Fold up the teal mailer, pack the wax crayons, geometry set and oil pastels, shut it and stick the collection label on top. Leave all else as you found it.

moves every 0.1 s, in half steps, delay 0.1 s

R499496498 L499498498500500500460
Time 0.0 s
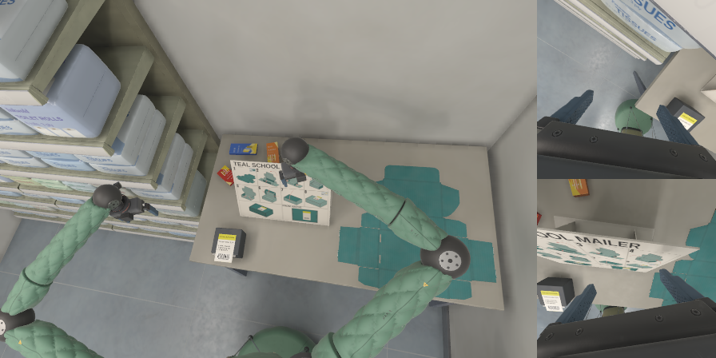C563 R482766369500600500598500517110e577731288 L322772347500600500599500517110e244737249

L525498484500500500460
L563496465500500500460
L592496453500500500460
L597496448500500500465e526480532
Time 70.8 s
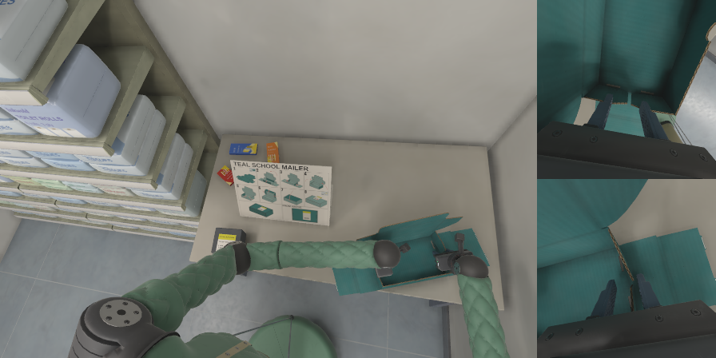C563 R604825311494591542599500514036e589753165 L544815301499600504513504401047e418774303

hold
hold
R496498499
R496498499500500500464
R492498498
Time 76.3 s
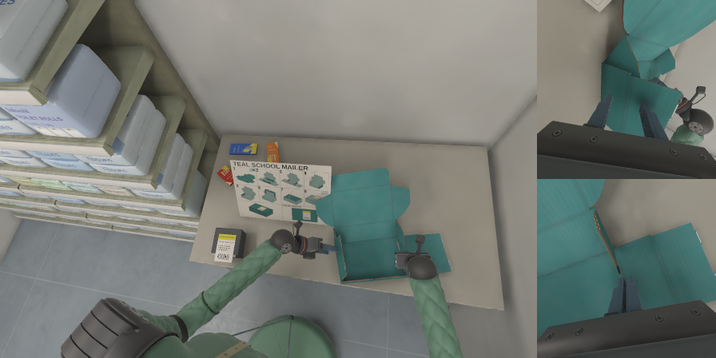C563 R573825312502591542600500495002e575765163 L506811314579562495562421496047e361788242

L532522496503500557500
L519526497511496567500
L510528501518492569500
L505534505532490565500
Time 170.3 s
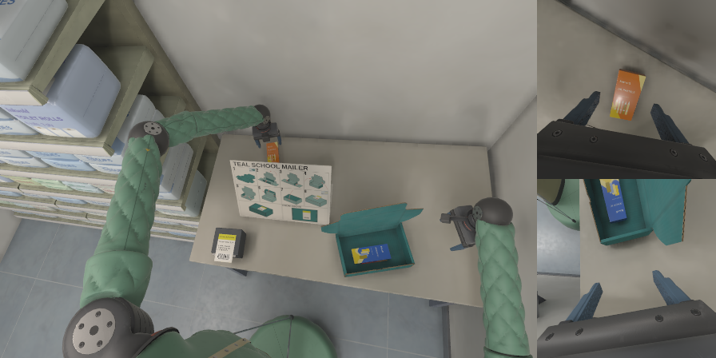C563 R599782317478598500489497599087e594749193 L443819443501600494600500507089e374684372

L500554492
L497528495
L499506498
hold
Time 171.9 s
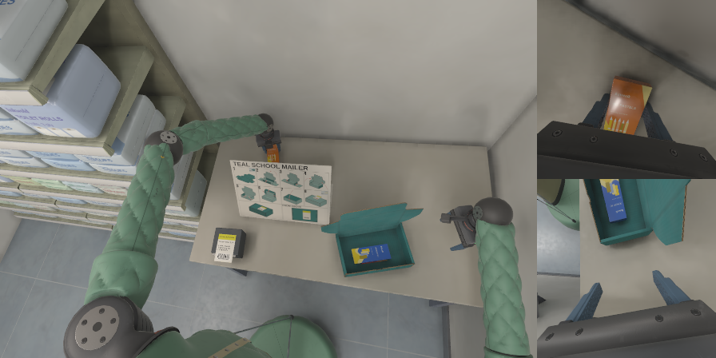C563 R599782317478598500489497599087e594749192 L443831442501600495600500507055e379693371

L554376486502508499500e506428516
L572384480504510499500e523442515
L581392477504512501500e534452511
L585392478504514499500e539454511
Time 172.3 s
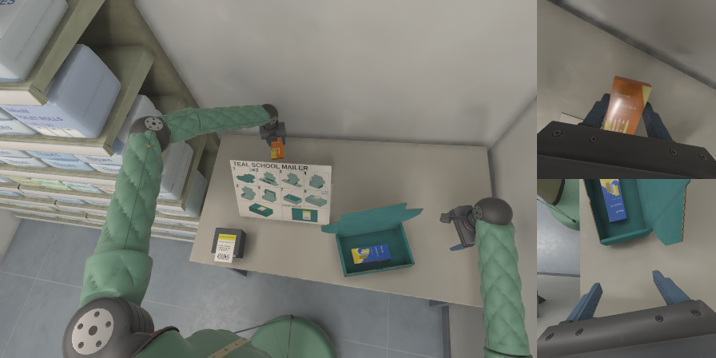C563 R599782317478598500489497599087e594749192 L454810440501600497600499502055e376677374

L587392476504518499500e543456510
L582394473502520499500e543456508
L578396472502522499500e546456506
L578394472502524499500
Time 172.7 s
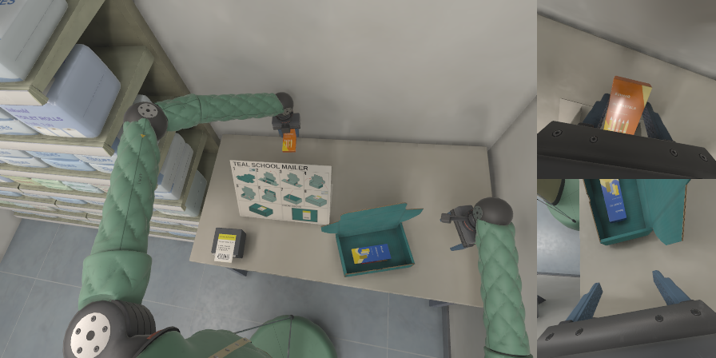C563 R599782317478598500489497599087e594749192 L472789435501600500599499490055e380664376

L581394462504528499500
L575402452504528499500e543462501
L572410433504528499500e541460501
L562422417502526501500e535464499
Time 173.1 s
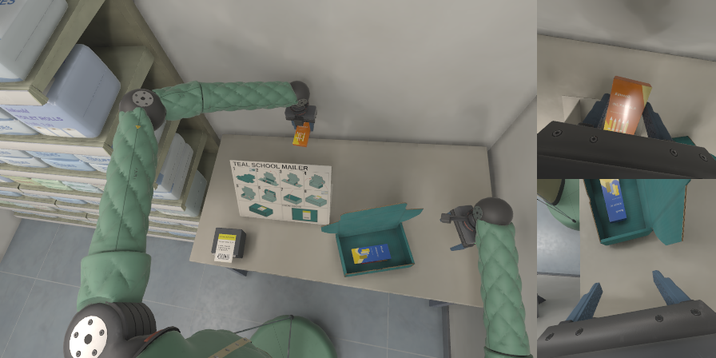C563 R599782317478598500489497599087e594749192 L486770429502600503596498473055e385652376

L555432399502528499500e527468499
L545446388504528499500e525474499
L537456381504526499500e523478498
L532460374502526499500e530476498
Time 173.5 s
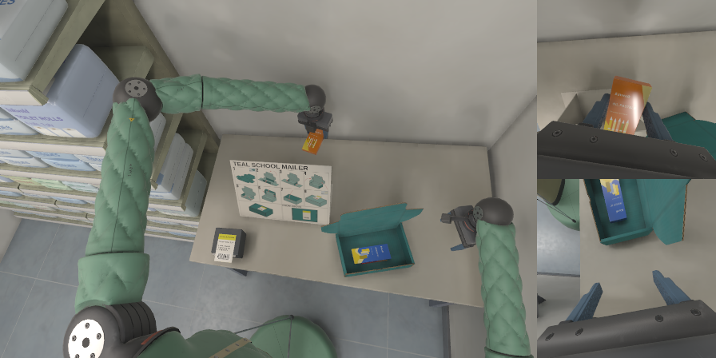C563 R599782317478598500489497599087e594748192 L501754408504600505588499453055e387642376

L521470371502528501500e523482498
L511480368502528501500e525488499
L499490369500526500500e519492499
L491496367500526500500e521496499
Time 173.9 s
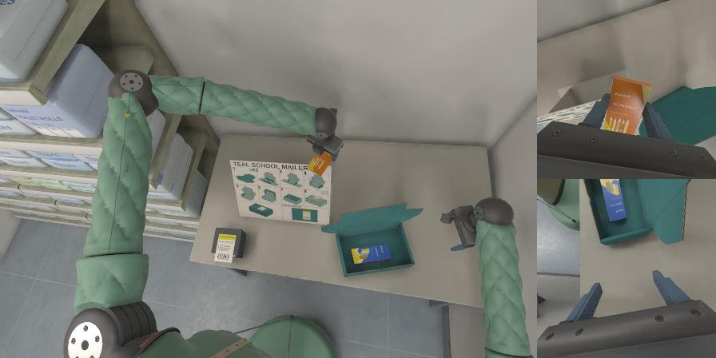C563 R599782317478598500489497599087e594749192 L506747381505600507577501436055e389635375

L486500368499526502500e525502501
L485500365499526502500e531500500
L485500365499526502500e540500498
L487502366500526500500e542502499
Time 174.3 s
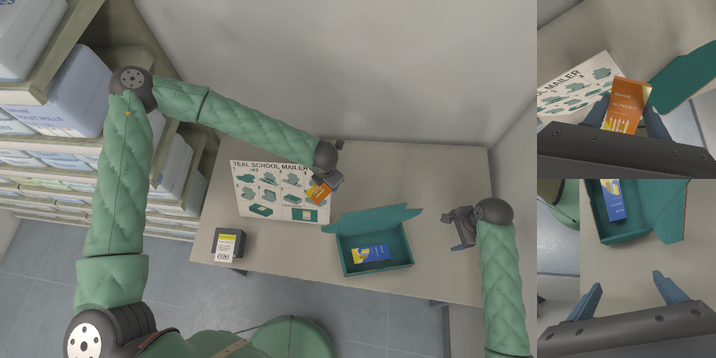C563 R599782317478598500489497599087e594748192 L505747353506600507563502423055e393632375

L491508365500528500500e559510497
L500518369500528500500e573518497
L517540384502528501500e590534498
L534560397502530501500e608552492
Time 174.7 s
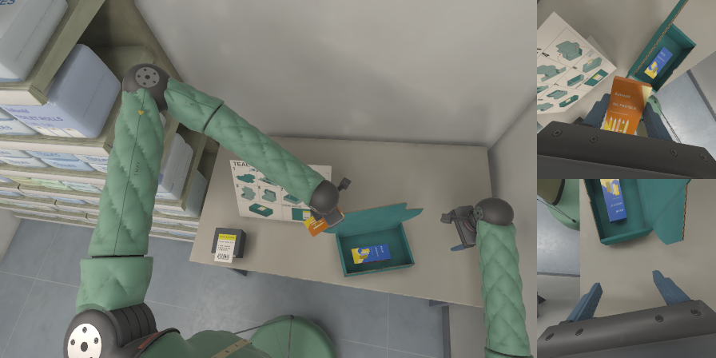C563 R599782317478598500489497599087e594749193 L504750325507600507546503411055e404632374

L549578418502528499500e613566487
L561590436501526496500e609578482
L565598453501520496500e596580481
L565606466501516496500e592590475
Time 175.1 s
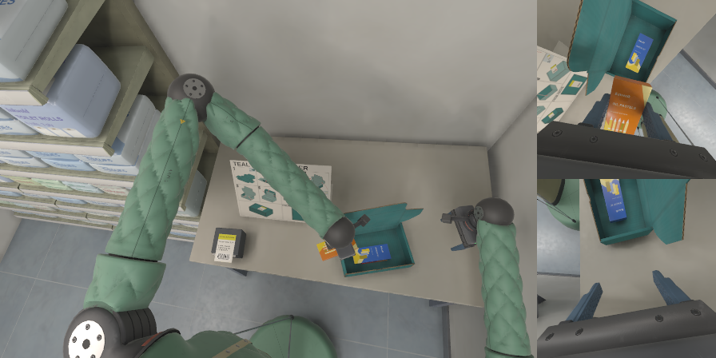C563 R600782317478598500489497599087e594748193 L514765307509599507527504404055e427644372

L564608484501510498500e578588474
Re500506516 L557604495e561590473
L536564504e536556483
hold
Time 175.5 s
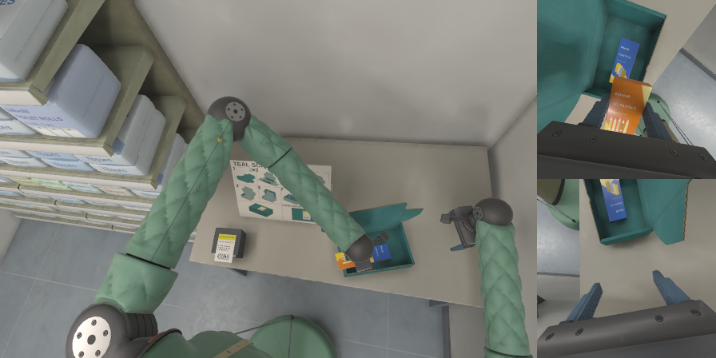C563 R599782317478598500489497599087e594750193 L528789303509599506519504402055e444662366

L496500501501500498500
hold
hold
Le482538503
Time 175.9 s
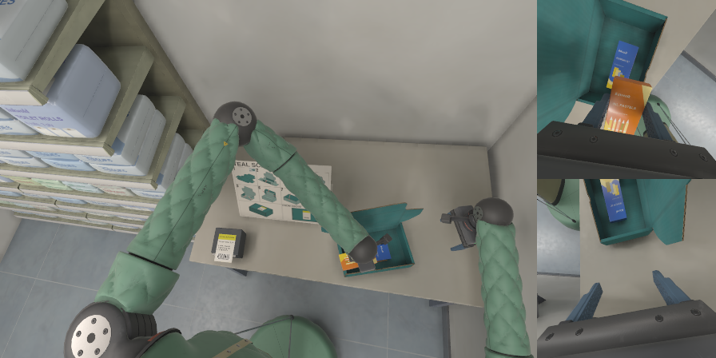C563 R599782317478598500489497599087e594749193 L530792303510599506519504402055e445664365

L500498500e460568510
Le452578510
Le455578504
Le454582500
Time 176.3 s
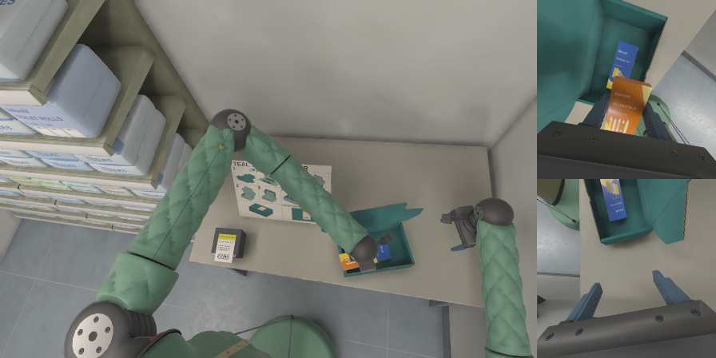C563 R600782317478598500489497599087e594749193 L530792303510599506519504402055e438675367

Le455584496
Le458580493
Le461578489
Le462578486
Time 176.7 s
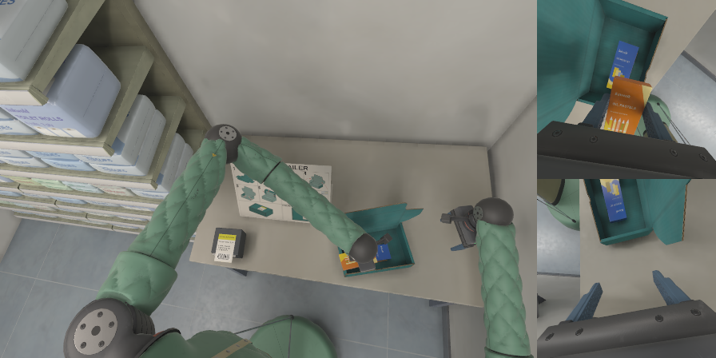C563 R599782317478598500489497599087e594749193 L530792303510599506519504402055e428691367

Le464578482
Le465578478
Le468576475
Le472574472
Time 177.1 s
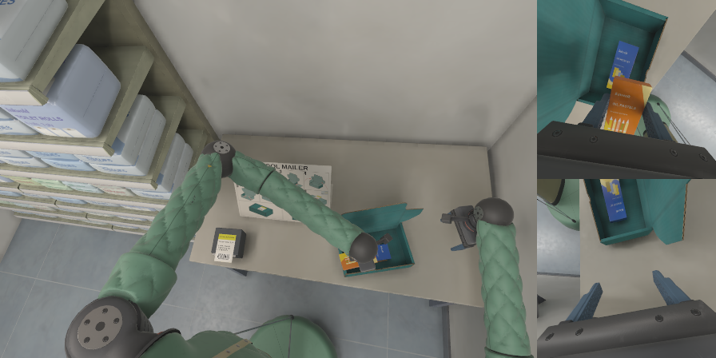C563 R599782317478598500489497599087e594749193 L530792303510599506520504402055e420707363

Le473574470
Le474574466
Le477570463
Le478570459
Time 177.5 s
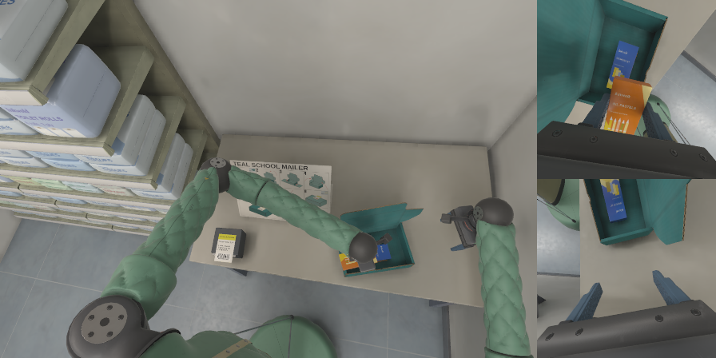C563 R599782317478598500489497599087e594749193 L530792303510599506520504402055e413722357

Le481568457
Le483568456
L498496499e486566453
Le488564451
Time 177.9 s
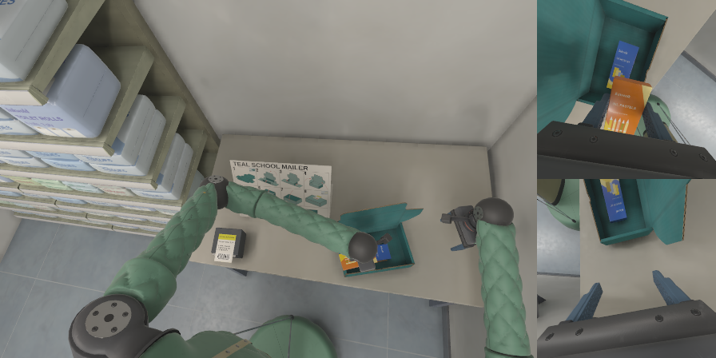C563 R599782317478598500489497599087e594749193 L530792303510599506520504402055e408737348

Le489560449
Le492558446
Le493558442
Le495558441
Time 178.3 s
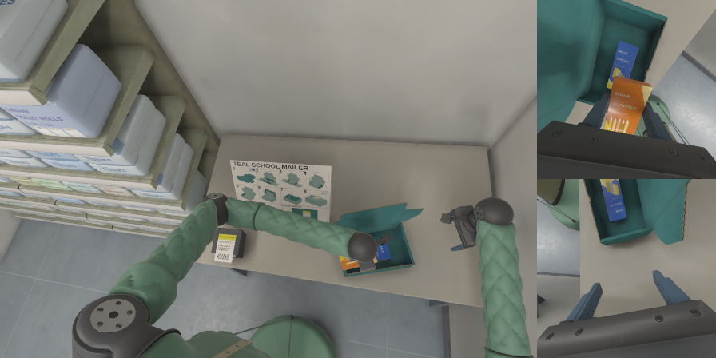C563 R599782317478598500489497599087e594749193 L530792303510599506519504402055e405750338

Le499554442
Le500552438
Le504536455
hold
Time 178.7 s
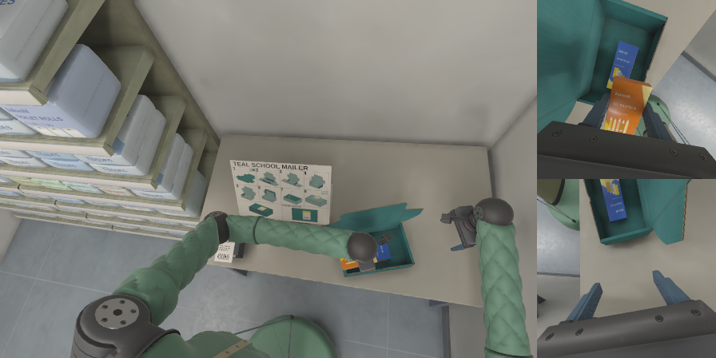C563 R599782317478598500489497599087e594749193 L530792303510599506519504402055e403762325

hold
hold
L530522521500504508500
L560544539501508519500
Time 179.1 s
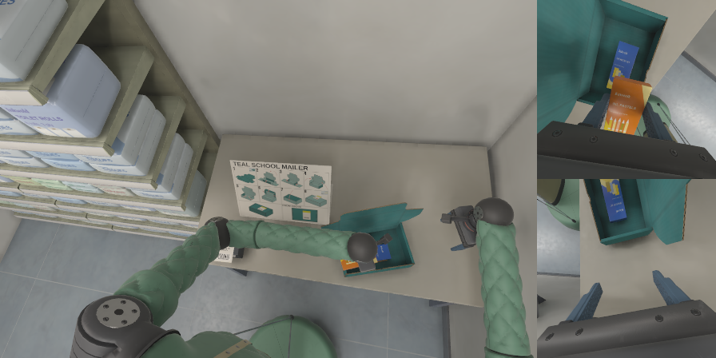C563 R599782317478598500489497599087e594749193 L530792303510599506520504402055e403764322

L573558545500508523500
L564568538499506518500
L541586526497504512500
L513592512497502503500
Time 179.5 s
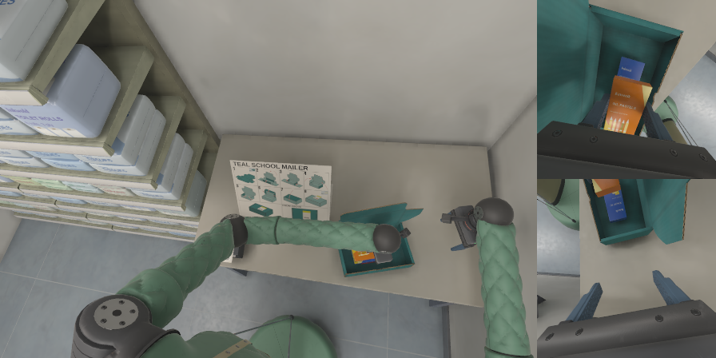C563 R600782317478598500489497599087e594749193 L542802311498600506514506401055e421760323

L498584501
L496560499499500498500
L497530497498500499500
hold
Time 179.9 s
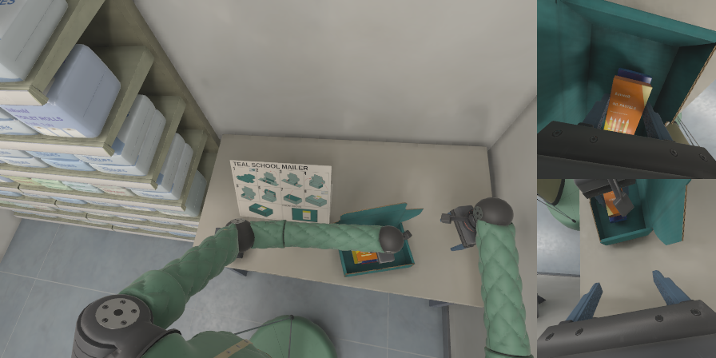C563 R599782317478598500489497599087e594749193 L546821313494600504513504401055e423763319

L498498499
hold
hold
hold
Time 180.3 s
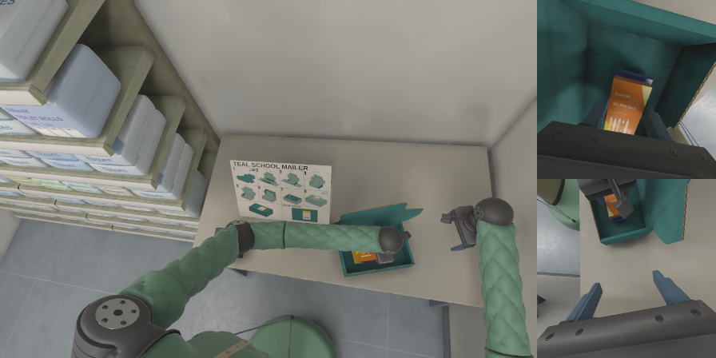C563 R600782317478598500489497599087e594749193 L546823313494600503513504401055e423763318

L496498501
L496498501
L496498501
hold
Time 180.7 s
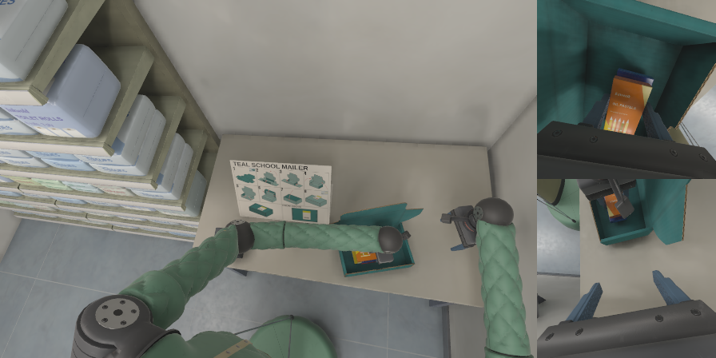C563 R599782317478598500489497599087e594749193 L546823313494600503513503401055e422763318

hold
L496498501500500500529
hold
hold
hold
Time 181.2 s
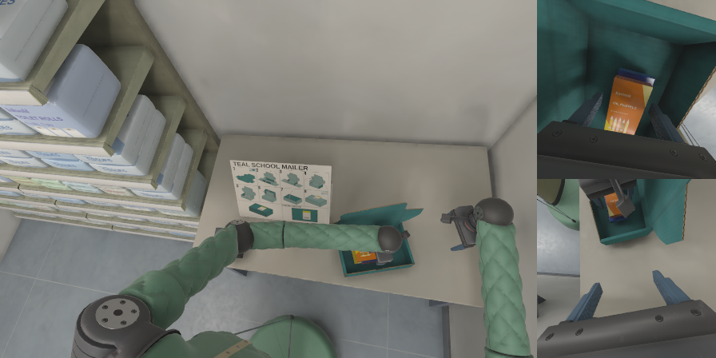C563 R599782317478598500489497599087e594749193 L546823314494600503513503401084e422763318

hold
L499496498
L499476498502500499500
L498428499504500499500
L486394498505500497500
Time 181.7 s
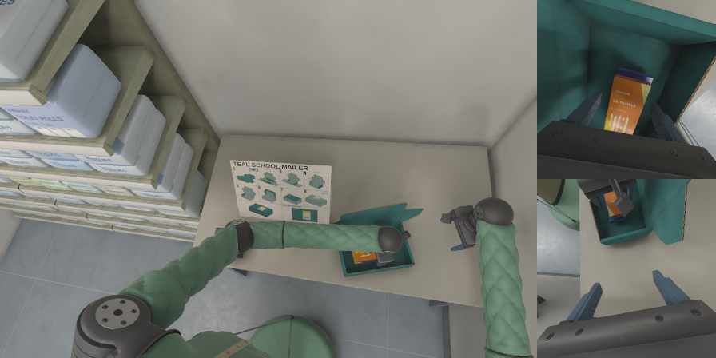C563 R599782317478598500489497599087e594749193 L546820314494600504513504401084e422763319

L456394494505500491500e462484533
L422418489504500485500
L398438487501502480500
L384450483500502477500
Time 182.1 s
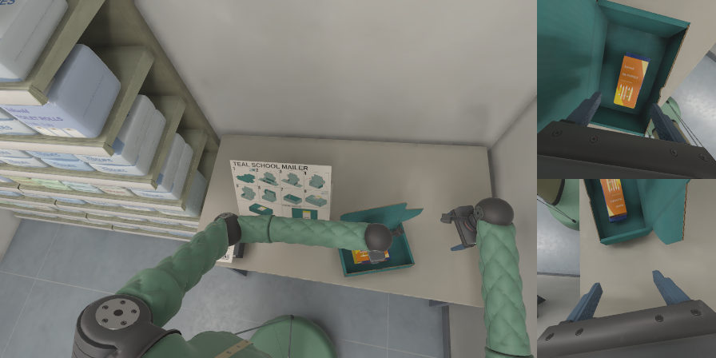C563 R599782317478598500489497599087e593749193 L535800312503600507513507401084e412760324

L384456483500500477500
L381456482501500475500
L386458483501502475500
R492494514499500502500e505490526 L383456487501502475500
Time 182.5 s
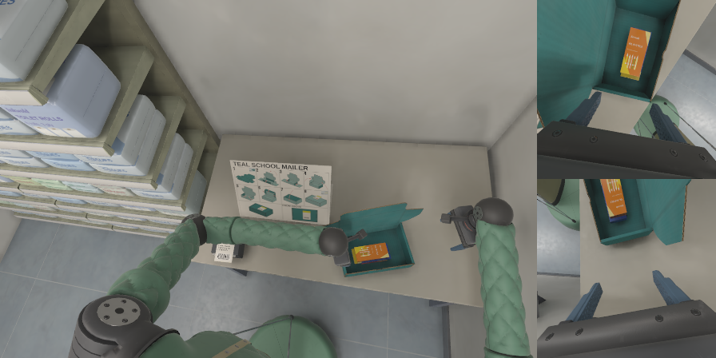C563 R599782317478598500489497599087e594749193 L511791309521598508513505401084e382761326

R470484548498500506500e512476561 L389452497499500473500
R456474579495498509500e510468592 L409452523500500471500
R446472591495498509500e506464605 L452456568500502471500
R451484582495500509500e493476595 L498468599499502473500
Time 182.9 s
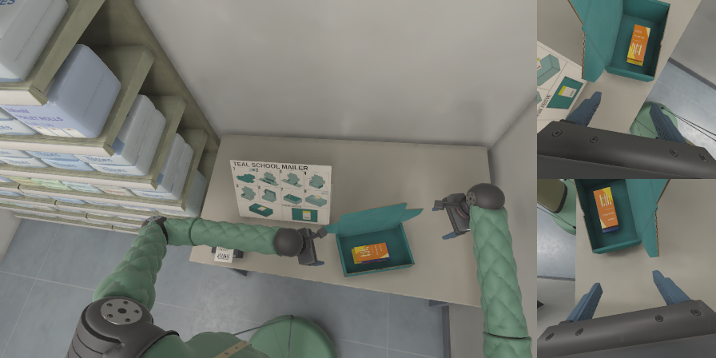C563 R593779329473596498488499599087e595745203 L491781311540591508513503401084e349754324

R458512563498500508500e477498575 L524490602498502477500
R465538538 L530520579498500483500
R476556512 L527552537
R484554498 L519560507
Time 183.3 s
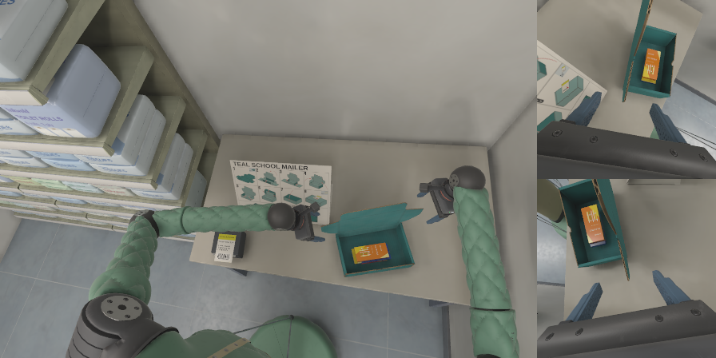C563 R585782340469595496488500599087e593743216 L495781329552585506512500401084e342748327

R491532494 L510540494
hold
R499496498500500500500
hold
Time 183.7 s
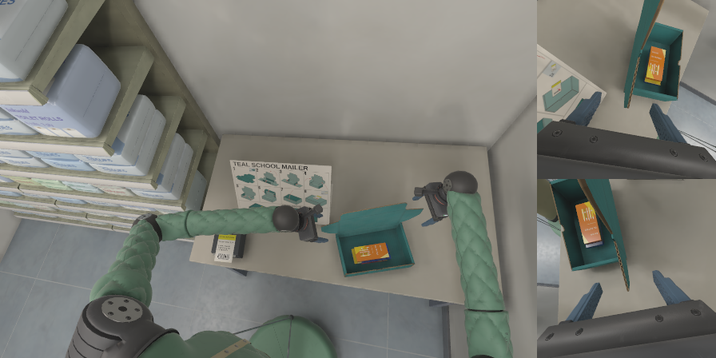C563 R583789340470595497488500599087e590746216 L498789330553585507513500401084e343750325

hold
hold
L501498496
L503498497
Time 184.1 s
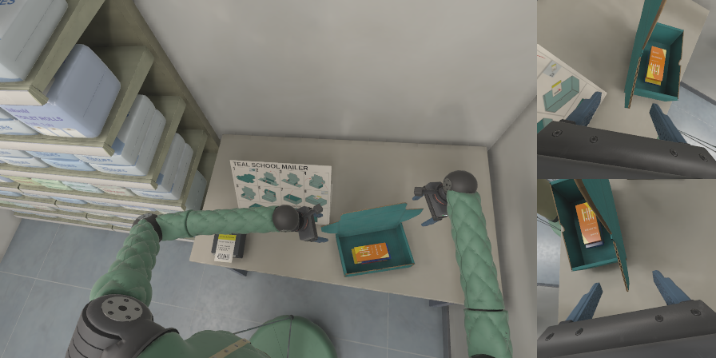C563 R583789341469595496488500599087e590746216 L498789331553585507513500401084e343751325

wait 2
L499498498
R499498498500500500460 L499498498500500500460
R499498498502498501460 L500496494502500499460
R501498496504498501460 L501496490504500499460
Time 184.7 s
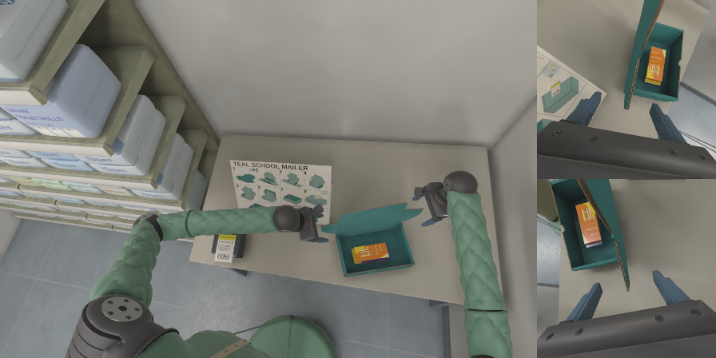C563 R583789340469595496488500599087e590746216 L498790330553585507513500401084e343751325

R501496496504498501460 L501496490504500501460
R499496496502502501460 L502496494502498501460
R498498485500524500460 L504496486500476500460
R498500470499554502463 L505498472501446498478
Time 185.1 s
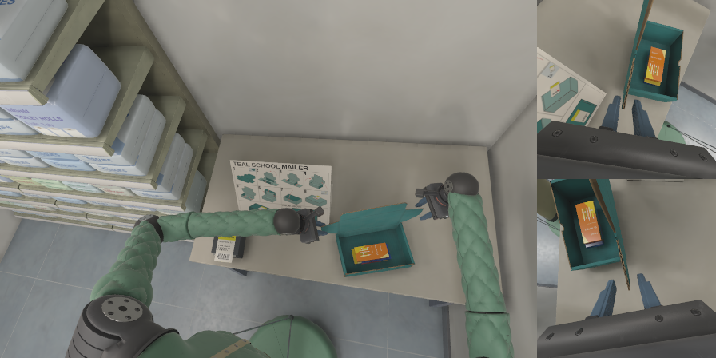C563 R583789340469595499489498599026e591746215 L499789329552585510515502401011e344752324

R496498462499570502500 L511498461501428498500
R492496461499574502500 L517498461501426498500
R489498464499576502500e467542447 L524500467501426498500e588582412
R482500468499576502500 L526502472501424498500e603576410
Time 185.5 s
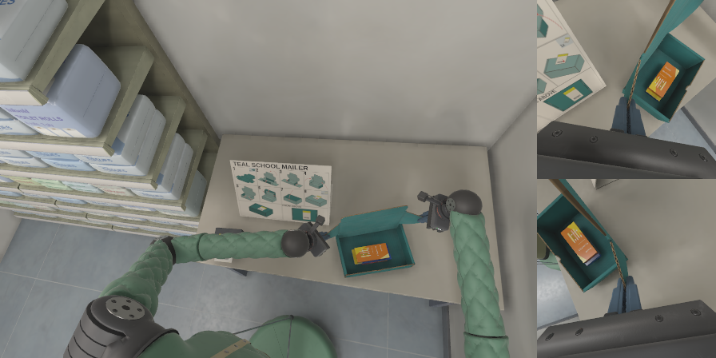C563 R582789334470595511531498595002e588752202 L500789323544584530554502416003e352767308

R476498475499572502500 L529500479501424498500e611566412
R471498478499574502500 L530500481501424498500e619558412
R467498478499574502500 L531500486501424498500e625548416
R464498480501572502500 L532500488501426498500e625536422
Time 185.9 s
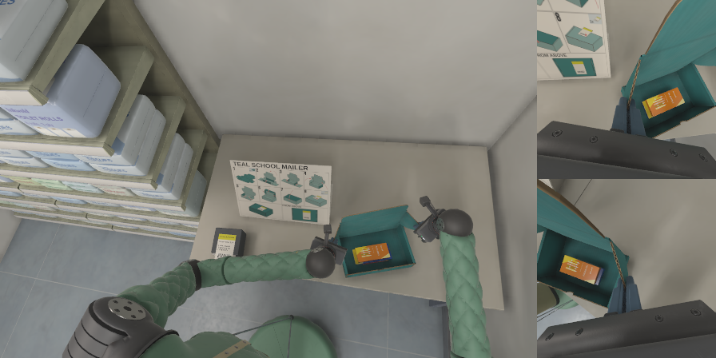C563 R578790327481595527581499559002e580762190 L507789318519584551593501463003e374781289

R464500480507572504500 L535504487507426498500e623526428
R465506478517570507500 L536510483518428497500
R475520468534548511500e449532407 L524522471535452499500e572516424
R488532459551518512500e470510367 L512534462551480502500e525518409
